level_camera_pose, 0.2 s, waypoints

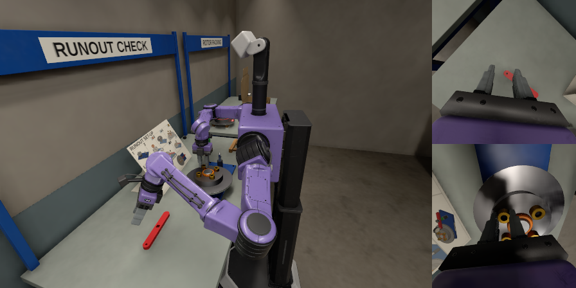R -89 580 957, 1 100 0, 97 -1 -24, 25. L -287 514 534, -48 87 -11, -22 0 98, 40. Base. Camera 1551, -2 43 90, 100 4 0
R478645489501600500597499476025 L428629383452587489478500598040 B500500500

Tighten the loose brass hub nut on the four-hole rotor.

R478645489501600500599499486040
